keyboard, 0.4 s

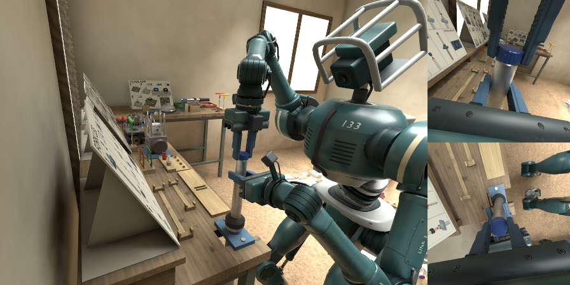R 92 226 561, 0 100 1, 88 0 48, 31. L 87 290 570, -54 14 83, 84 0 54, 30. Base. Camera 488, 2 33 94, 100 -7 0

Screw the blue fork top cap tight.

R> z29 L> s1 z30
